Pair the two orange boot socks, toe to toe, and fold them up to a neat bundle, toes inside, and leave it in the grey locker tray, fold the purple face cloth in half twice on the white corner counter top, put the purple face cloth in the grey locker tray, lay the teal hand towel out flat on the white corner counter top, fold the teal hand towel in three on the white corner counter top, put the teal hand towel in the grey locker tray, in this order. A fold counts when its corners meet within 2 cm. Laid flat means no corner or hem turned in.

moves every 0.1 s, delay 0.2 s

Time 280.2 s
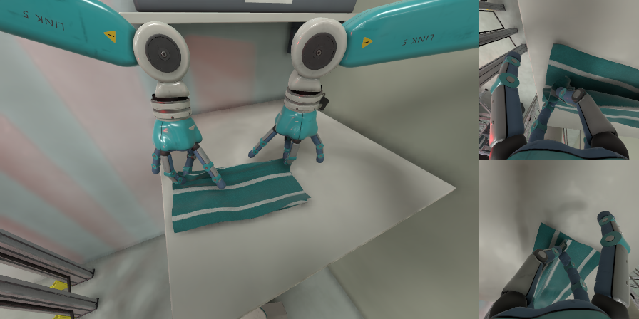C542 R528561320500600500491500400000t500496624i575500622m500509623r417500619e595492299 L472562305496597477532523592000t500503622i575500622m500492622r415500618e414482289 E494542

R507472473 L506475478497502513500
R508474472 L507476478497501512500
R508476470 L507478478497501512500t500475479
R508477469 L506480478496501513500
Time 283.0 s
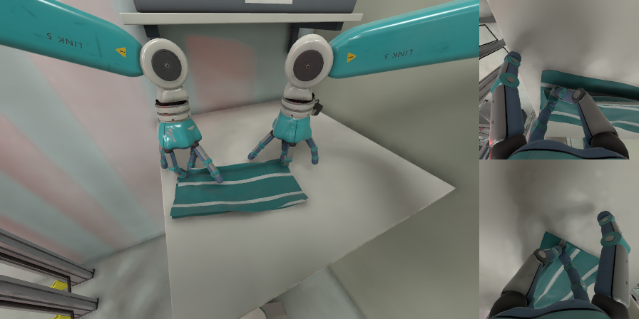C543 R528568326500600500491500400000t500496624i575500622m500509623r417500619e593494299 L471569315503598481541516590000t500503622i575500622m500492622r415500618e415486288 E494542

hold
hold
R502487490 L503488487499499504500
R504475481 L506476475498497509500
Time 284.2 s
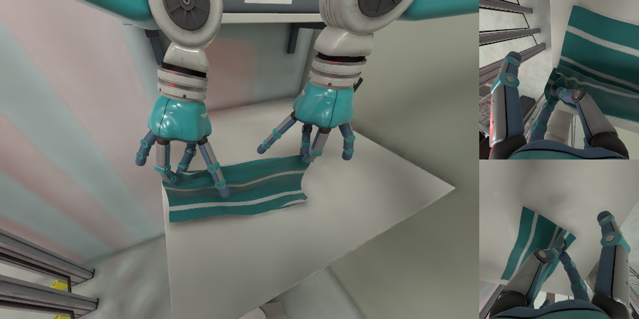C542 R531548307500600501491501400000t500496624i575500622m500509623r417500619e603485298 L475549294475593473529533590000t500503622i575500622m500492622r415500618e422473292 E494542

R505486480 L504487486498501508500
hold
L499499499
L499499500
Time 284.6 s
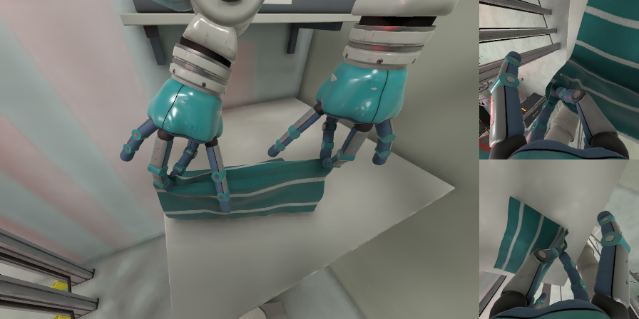C542 R534541297500600501491501400000t500496624i575500622m500509623r417500619e606482297 L477543287461587471525541588000t500503622i575500622m500492622r415500618e431469293 E494542

hold
hold
hold
hold
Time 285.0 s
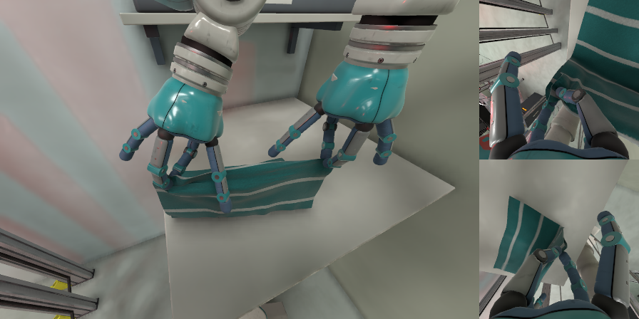C542 R534541297500600500491500400000t500496624i575500622m500509623r417500619e607482297 L477543287461587470525541588000t500503622i575500622m500492622r415500618e431469293 E494542

R498508513 L497508509499501496500
R495517525e492504503 L495516519498503492500
R493521530e488506504 L493520524498503491500
R494521530e489509503 L493519523499503491500
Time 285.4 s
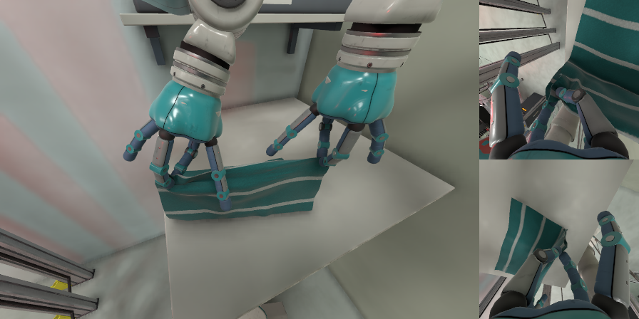C542 R533543300500600500491500400000t500496624i575500622m500509623r417500619e606482297 L477545290464588470527541587000t500503622i575500622m500492622r415500618e431470293 E494542

R495521527 L493519522501502490500
R496520523 L494520521504500488500
R496520522 L493520521505500488500
R495521521 L493520521505500488500
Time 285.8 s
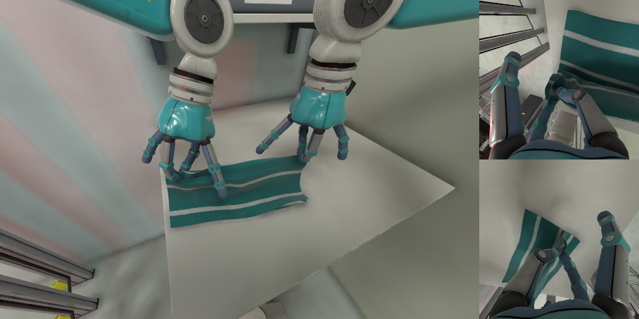C542 R530552312500600500491500400000t500496624i575500622m500509623r417500619e601486299 L474554299476592470535537586000t500503622i575500622m500492622r415500618e426475292 E494542

R496521521 L494520520505500489500
R496521521 L493520520505499489500
R496521520 L493520520505499488500
R496519518 L493519520505500489500
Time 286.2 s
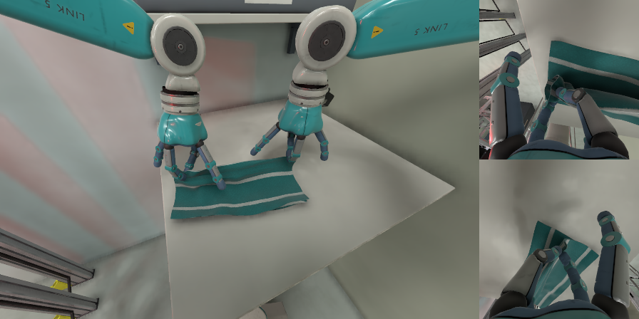C542 R528561321500600500491500400000t500496624i575500622m500509623r417500619e597490299 L473562308491597476539525588000t500503622i575500622m500492622r415500618e419481291 E494542

R498511511 L495511513504500493500
R500503504
hold
hold
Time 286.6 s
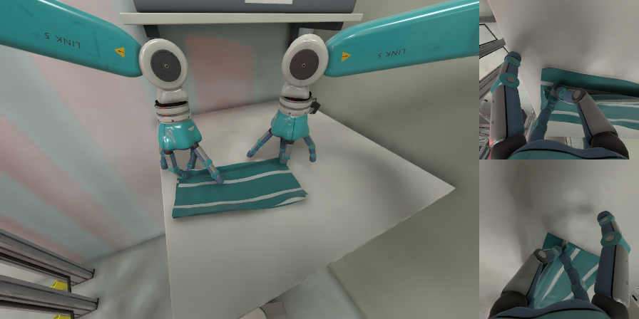C543 R527568328500600500491500400000t500496624i575500622m500509623r417500619e591494299 L471569314504598481541516590000t500503622i575500622m500492622r415500618e414486288 E494542

R502488489 L502489489499499504500
R505477479 L505478478498498509500
R507471474 L507473472497497511500
R507472474 L506473472497497511500
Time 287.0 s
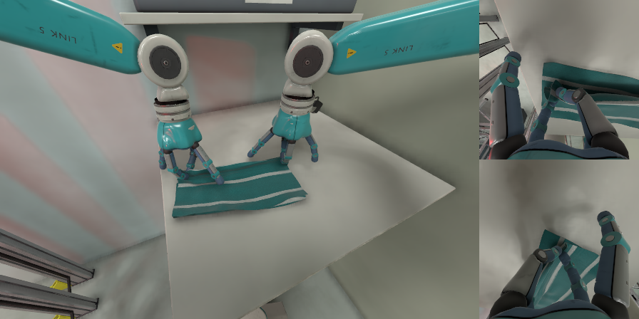C543 R528565325500600500491500400000t500496624i575500622m500509623r417500619e593493299 L472566311500598480540518590000t500503622i575500622m500492622r415500618e414485289 E494542

R506472475 L506474473497497511500
R506471476 L506474473497498511500
R506469477 L507475474496499513500
R506468477 L507477475496500514500
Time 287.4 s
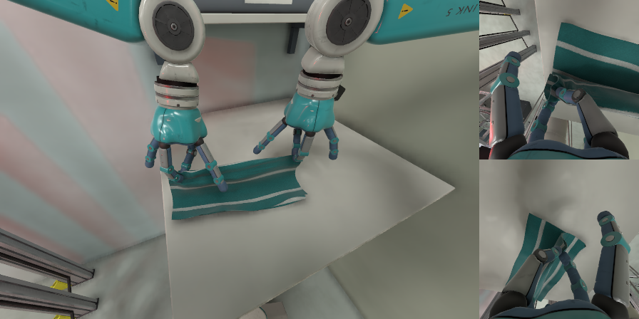C542 R530553314500600501491500400000t500496624i575500622m500509623r417500619e600488299 L474555300485596476532528591000t500503622i575500622m500492622r415500618e418477291 E494542

R505468478 L507478475496501514500
R505471480 L506479477496502513500
R503481487 L504486485497501509500
R502492495
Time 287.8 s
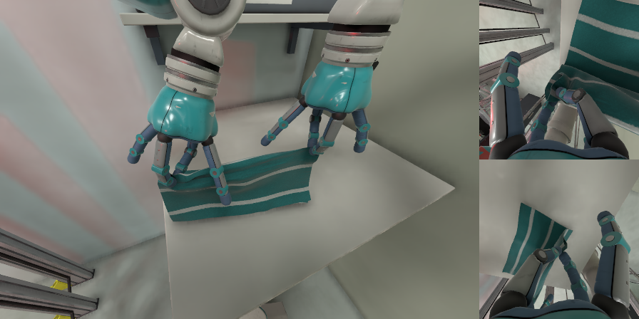C542 R532541305500600500491500400000t500496624i575500622m500509623r417500619e604482298 L477545290467590472526538589000t500503622i575500622m500492622r415500618e427471293 E494542

hold
hold
hold
hold
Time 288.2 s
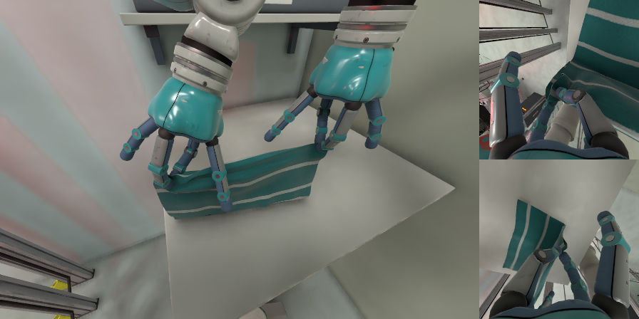C542 R533538303500600500491500400000t500496624i575500622m500509623r417500619e605479298 L477543287462587470524541588000t500503622i575500622m500492622r415500618e431469293 E494542

hold
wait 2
R498500509 L498505504499501498500
R496502519 L497510510499502495500
R495507524 L495513514499502494500
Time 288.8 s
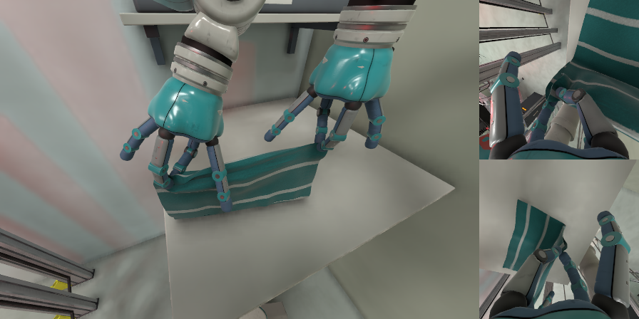C542 R533538303500600500491500400000t500496624i575500622m500509623r417500619e605479298 L477543287461587470524541588000t500503622i575500622m500492622r415500618e431469293 E494542

R496511522 L495513515499502494500
R497516518 L495513515498502494500
R498518514 L495512515499502494500
R499512508 L496508510499502496500
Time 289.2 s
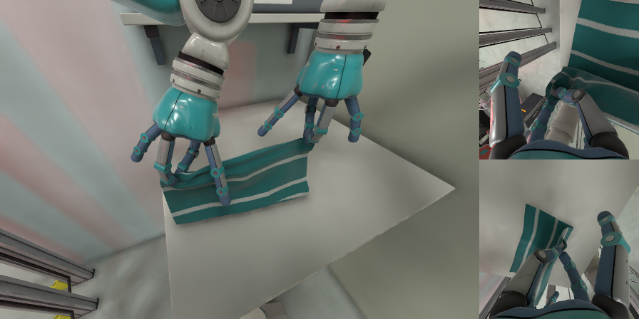C542 R531541311500600500491500400000t500496624i575500622m500509623r417500619e602481299 L476548293467589470530540587000t500503622i575500622m500492622r415500618e428473293 E494542

hold
R501500500
L499500499
hold
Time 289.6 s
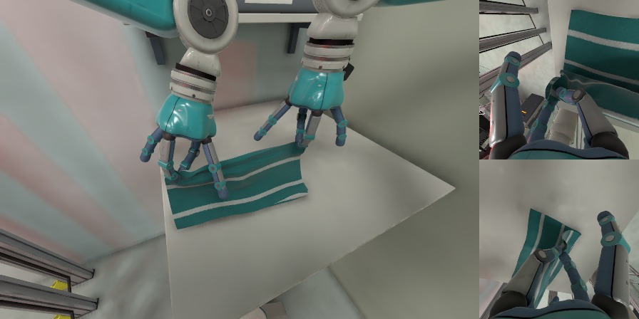C542 R530546315500600500491500400000t500496624i575500622m500509623r417500619e600484299 L475551297472591469534540585000t500503622i575500622m500492622r415500618e427475292 E494542

hold
hold
hold
R501489495 L501494493501499502500
R502479490 L503489487501498505500
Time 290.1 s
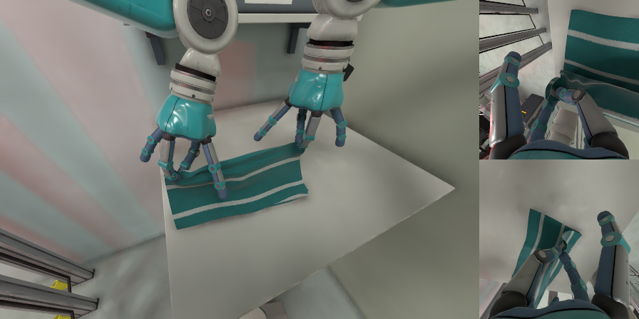C542 R530546315500600500491500400000t500496624i575500622m500509623r417500619e600484299 L475551297472591469534540585000t500503622i575500622m500492622r415500618e426475293 E494542

R502474488 L504486484501498506500
R502475487e504484501 L503486483501498506500
R502475487 L503486484501499505500
R502477488 L503486485501499505500
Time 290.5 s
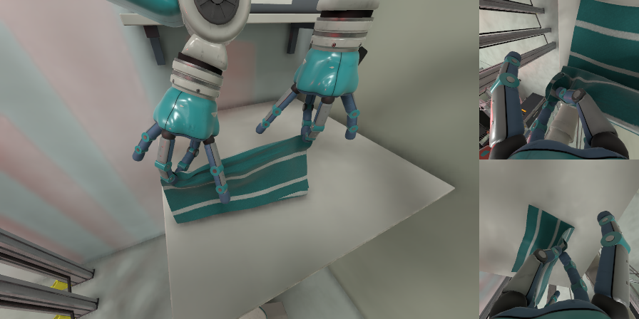C542 R530538311500600500491500400000t500496624i575500622m500509623r417500619e602481300 L476547292466589469529541587000t500503622i575500622m500492622r415500618e428473293 E494542

R502485492 L502491489501499504500
R501493497
hold
hold
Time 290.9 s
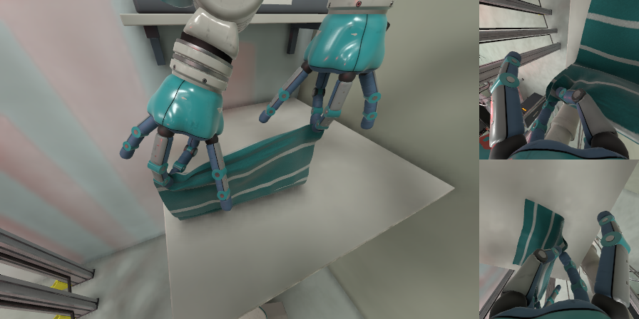C542 R531531307500600500491500400000t500496624i575500622m500509624r417500619e603475300 L477542287461587471525540588000t500503622i575500622m500492622r415500618e431469293 E494542

hold
hold
hold
hold
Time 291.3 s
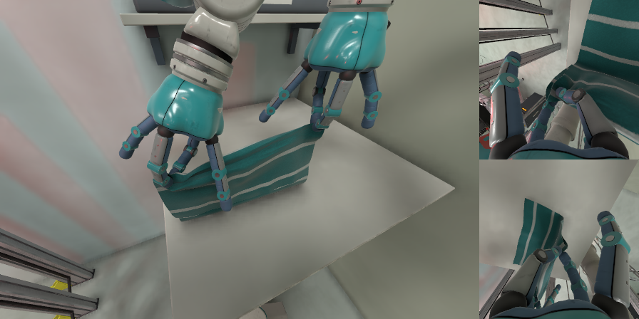C542 R531531307500600500491500400000t500496624i575500622m500509624r417500619e603475300 L477542287461587471525541588000t500503622i575500622m500492622r415500618e431469293 E494542

hold
hold
R501505512 L500503504499501497500
R502512524 L501507510499501495500
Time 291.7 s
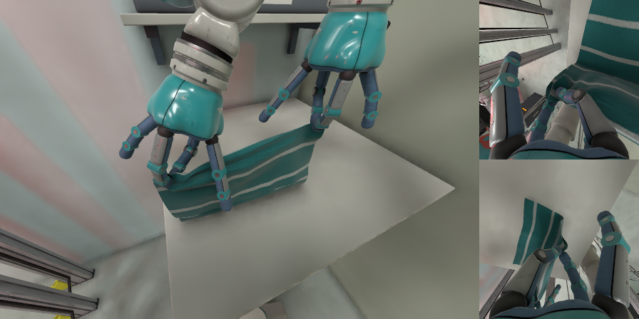C542 R531531307500600500491500400000t500496624i575500622m500509624r417500619e603475300 L477542287461587471525541588000t500503622i575500622m500492622r415500618e431469293 E494542

R502517527 L501511515498502495500
R501520524 L500513517498502494500
R500524519 L497516517498502494500
R500526514 L494518517499502494500
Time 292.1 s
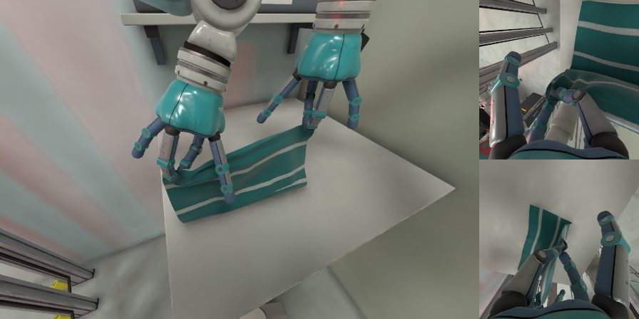C542 R530537316500600500491500400000t500496624i575500622m500509624r417500619e602477300 L478545292466589470529541587000t500503622i575500622m500492622r415500618e430471293 E494542

R500517508 L496513511500502496500
R501506503 L498505504
hold
hold
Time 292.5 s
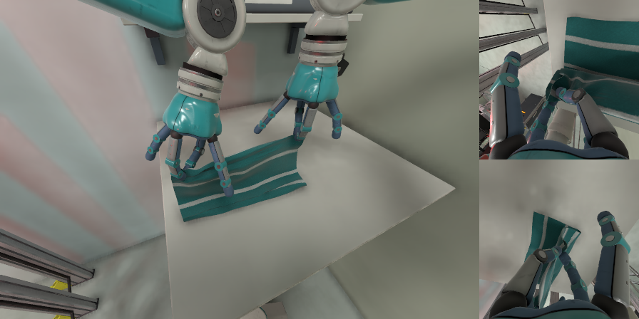C543 R530546321500600500491500400000t500496624i575500622m500509624r417500619e599483300 L477551298472591469533540586000t500503622i575500622m500492622r415500618e429475292 E494542

hold
hold
R502490493 L501494492500500502500
R503482486 L502488485501499505500
R504478483 L504485481501498506500
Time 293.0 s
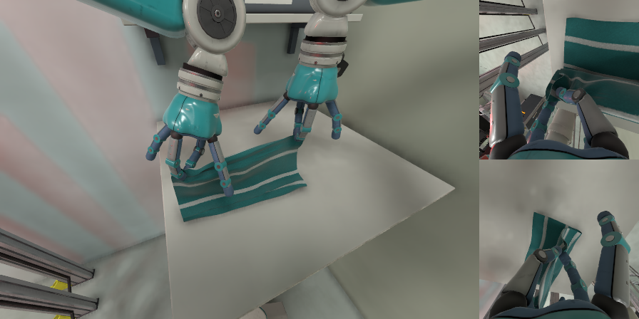C542 R530546321500600500491500400000t500496624i575500622m500509624r417500619e599483300 L477551298471591469533539586000t500503622i575500622m500492622r415500618e429475292 E494542

R504478483 L504486480501498506500
R503478483 L503486481501498505500
R503479484 L503487483501498505500
R502486490 L502492488
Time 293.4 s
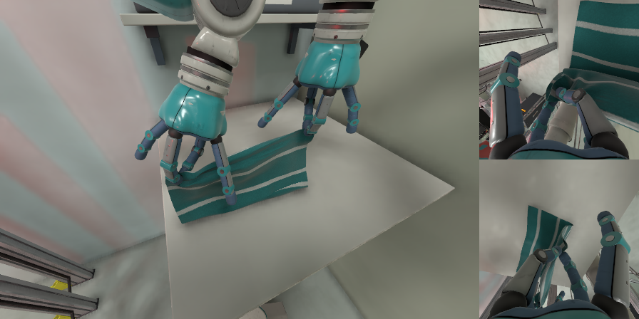C542 R531537313500600500491500400000t500496624i575500622m500509624r417500619e602479300 L479545291465589470527540587000t500503622i575500622m500492622r415500618e431472293 E494542

hold
hold
hold
hold
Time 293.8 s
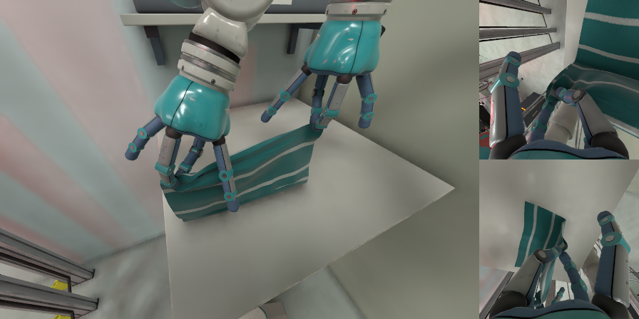C542 R532533310500600500491500400000t500496624i575500622m500509624r417500619e604476299 L479542287462588471525540588000t500503622i575500622m500492622r415500618e433470293 E494542

hold
hold
L499500499
R501500501 L499500500
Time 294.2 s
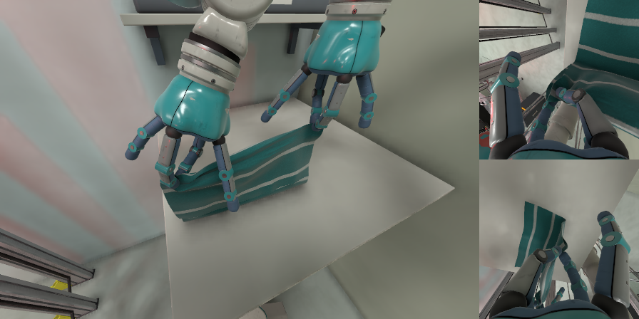C542 R532533310500600500491500400000t500496624i575500622m500509624r417500619e604476299 L479542287462588470525540588000t500503622i575500622m500492622r415500618e433470293 E494542

R500508509 L497506507499502497500
R499519519 L495514516498503493500
R499528521 L494520520497503491500
R499530518 L494522519498503492500
R500520510 L496515512499502495500
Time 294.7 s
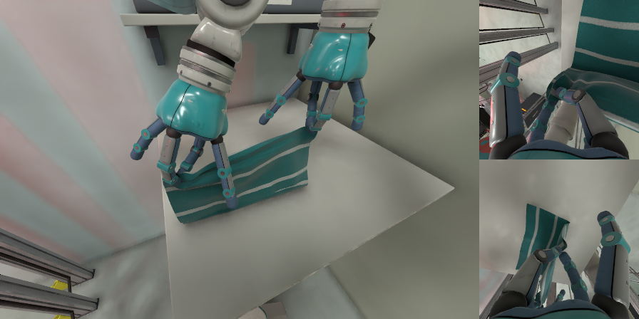C542 R531537314500600500491500400000t500496624i575500622m500509624r417500619e602478300 L479545291465589470528540587000t500503622i575500622m500492622r415500618e431471293 E494542

R500507504 L498506504
hold
hold
hold
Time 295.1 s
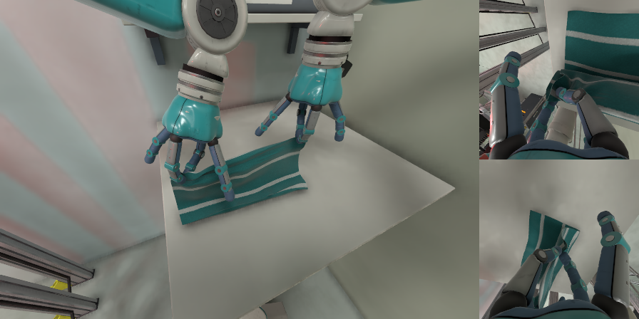C542 R530546319500600500491500400000t500496624i575500622m500509624r417500619e600483300 L478551296472591469533540585000t500503622i575500622m500492622r415500618e429476293 E494542

hold
hold
R501495496506491498500
R501491494513482497500
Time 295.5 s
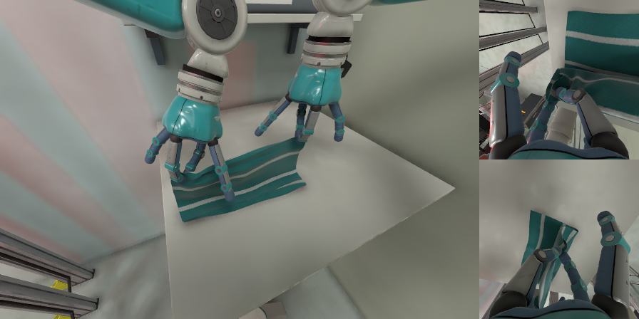C542 R530546319500600500491500400000t500496624i575500622m500509624r417500619e600483300 L478551296472591469533540586000t500503622i575500622m500492622r415500618e429476293 E494542

R501489493516478496500
R501490492516477496500
R501490492515477496500
R501489493515477496500
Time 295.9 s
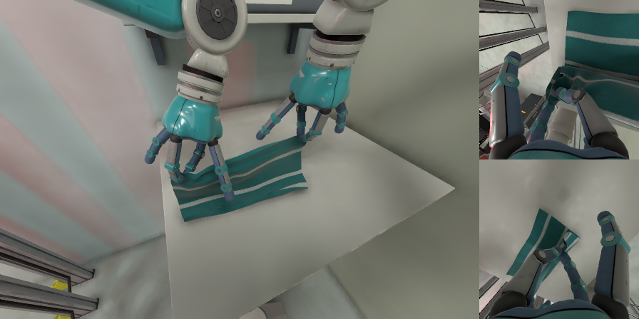C542 R530543317501598518516518403000t500496624i575500622m500509623r417500619e601480300 L478551296472591469533540585000t500503622i575500622m500492622r415500618e429476293 E494542

R501489493516477496500e505490499
R501490492516477496500e506489499
R502490492516477496500
R502492494515479497500
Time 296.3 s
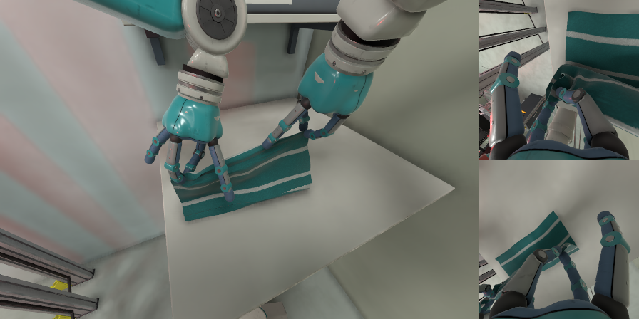C542 R531539314496592540548536420000t500496624i575500622m500509623r417500619e603477299 L478551296472591469533540585000t500503622i575500622m500492622r415500618e429476293 E494542

R502503501510486498500
R501515509504494498500
R501523512
R500524510
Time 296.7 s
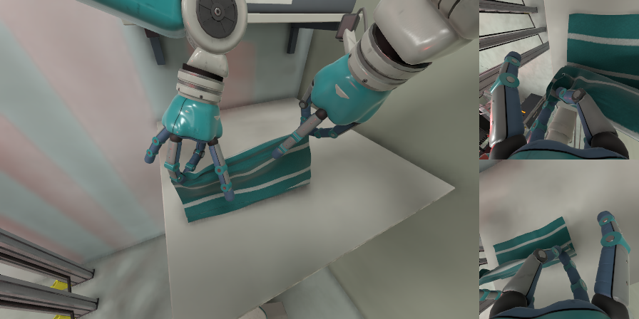C542 R531538314488584553567546442000t500496624i575500622m500508623r417500619e606475298 L478551296472591469533540585000t500503622i575500622m500492622r415500618e428475293 E494542

R501516505
hold
R501500500501500500500
hold
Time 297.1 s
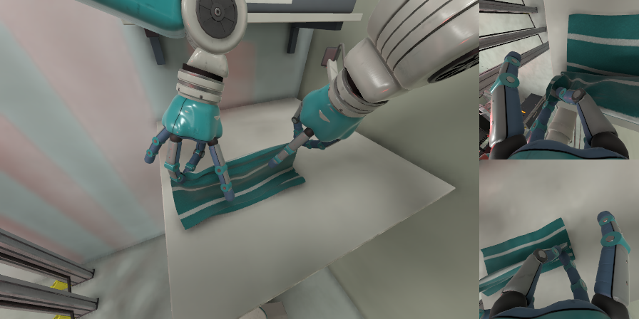C542 R531546317488584553567546442000t500496624i575500622m500508623r417500619e606481297 L478551296472591469533540585000t500503622i575500622m500492622r415500618e428475293 E494542

hold
hold
R504487493500499501500 L504491490501498503500
R508474485499499502500 L509483480501495507500
R511468481499499503500e515477494 L511478475502494509500
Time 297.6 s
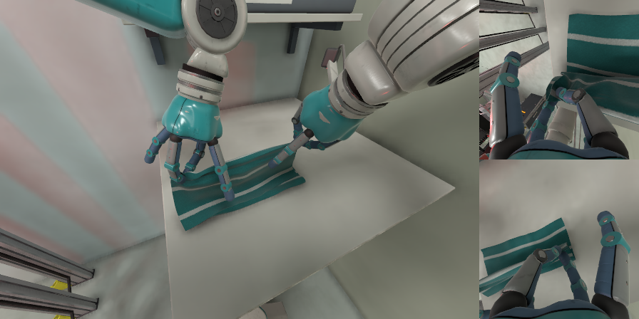C542 R531546317488584553567547442000t500496624i575500622m500508623r417500619e606481297 L478551296472591469533540585000t500503622i575500622m500492622r415500618e428475293 E494542

R510471482 L510480477502494508500
R506481489500500501500 L506487486501496505500
hold
hold
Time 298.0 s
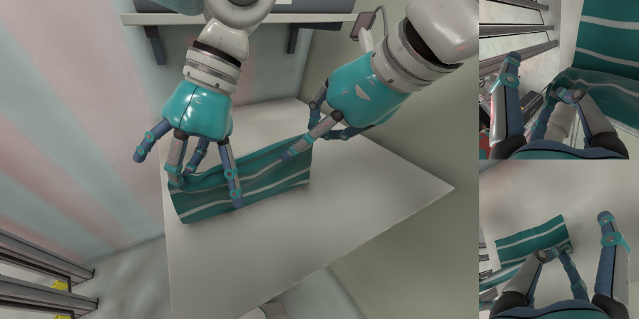C542 R534535310484584552567548443000t500496624i575500622m500508623r417500619e612473295 L481543288464588469522540589000t500502622i575500622m500492622r415500618e433471293 E494542

hold
L499500498
hold
hold
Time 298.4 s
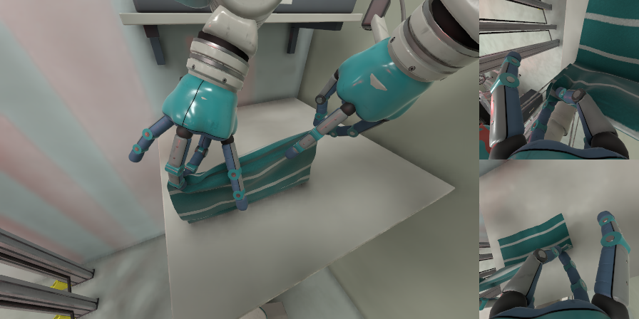C542 R534534309483584552566549443000t500496624i575500622m500508623r417500619e613472295 L482542286463587469520540589000t500502622i575500622m500492622r415500618e435470293 E494542

hold
R501511508 L496508510499502495500
R500523515 L493517519498503491500
R499529517 L492521522498503491500
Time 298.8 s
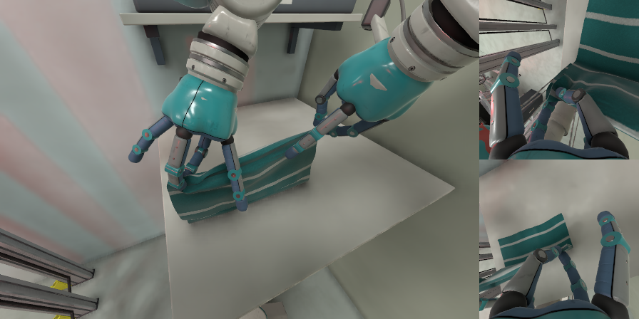C542 R534534309483584552566549443000t500496624i575500622m500508623r417500619e613472295 L482542287464588469521540589000t500502622i575500622m500492622r415500618e434470293 E494542

R498528515 L493520519498503493500
R500518508 L496513510499502496500
L498505503
hold
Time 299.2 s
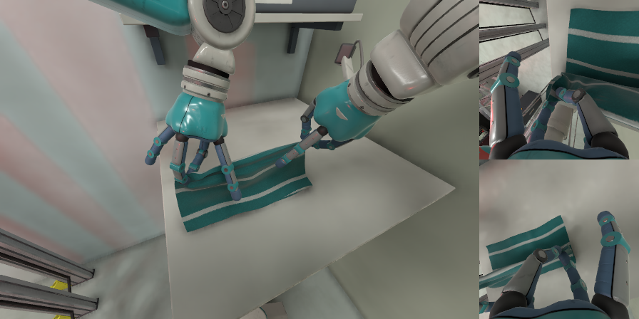C542 R533546315483584552566549443000t500496624i575500622m500508623r417500619e612479294 L480550295473590467528540587000t500502622i575500622m500492622r415500618e430475293 E494542

hold
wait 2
R501497500 L500498498
R502486497e502489501 L503491491501499503500
R502473493e503480502 L506483483501497506500
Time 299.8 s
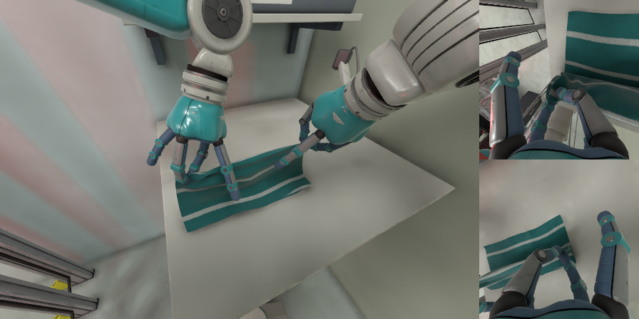C542 R533546316483584552566549443000t500496624i575500622m500508623r417500619e611481294 L480551295473591468529540587000t500502622i575500622m500492622r415500618e430476293 E494542

R503467491 L507479479501497508500
R502469491 L507480479501497508500
R502480495 L504487487501499506500
hold
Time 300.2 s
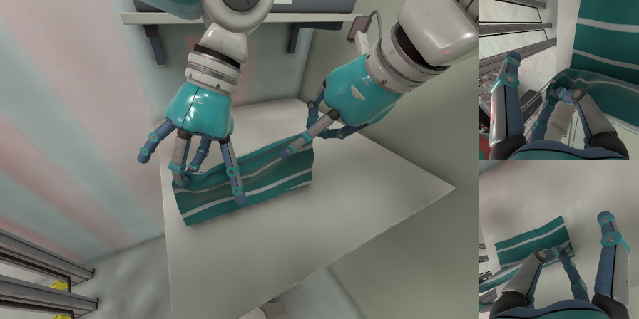C542 R534536313483584552566549443000t500496624i575500622m500508623r417500619e612474295 L482544289466588468522541589000t500502622i575500622m500492622r415500618e433472293 E494542

R501497501
R501498501
hold
hold
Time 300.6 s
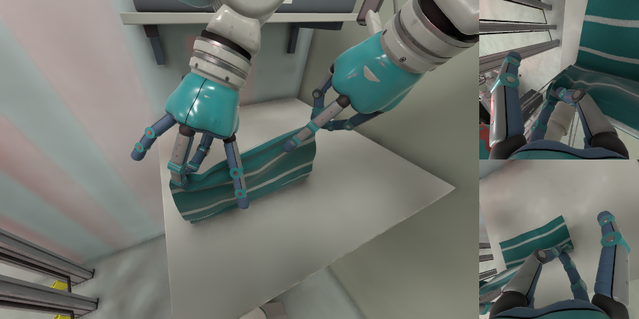C542 R534533312483584552566549443000t500496624i575500622m500508623r417500619e613471295 L483542287463587469520541589000t500502622i575500622m500492622r415500618e435470293 E494542

hold
hold
R500510511 L497508508499501495500
R498522521 L494515517498503491500
R497530522 L491521521498503491500
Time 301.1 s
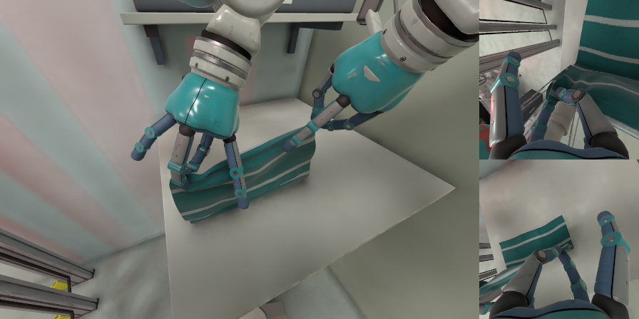C542 R534533312483584552566549443000t500496624i575500622m500508623r417500619e613471295 L483542287463587469520541589000t500502622i575500622m500492622r415500618e435470293 E494542

R498530518e495517501 L492522520499503493500
R500519510e495510501 L495514511499502496500
R501507503 L498505503
L499501499500500499500
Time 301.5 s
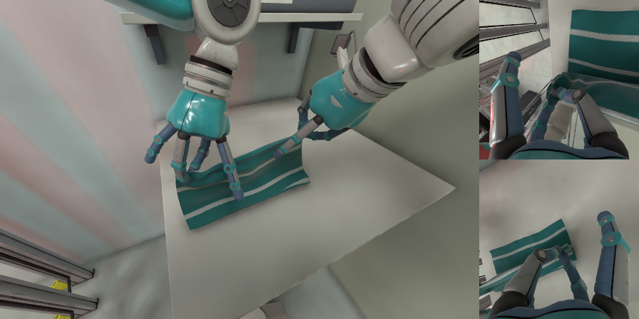C543 R532544319483584552566548443000t500496624i575500622m500508623r417500619e611478295 L480550295472590468528540587000t500503622i575500622m500492622r415500618e431475293 E494542

R502499501 L499500499
hold
hold
hold
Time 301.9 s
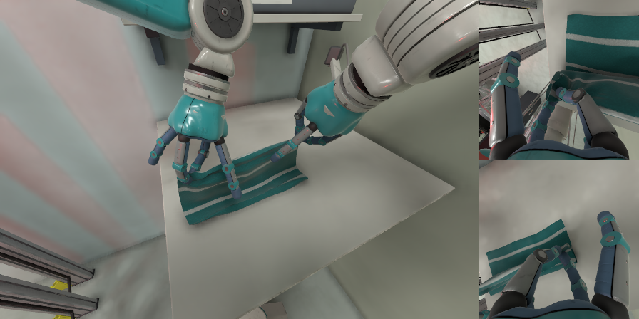C542 R532546320483584552566549443000t500496624i575500622m500508623r417500619e610479295 L480551296473591467529540587000t500503622i575500622m500492622r415500618e430476293 E494542

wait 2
R499507508494501498500 L497507505502499496500
R497516516488501496500 L495513512504498493500
R494519519485501495500 L493516515504498491500
R495519519485501495500 L493517515504498491500
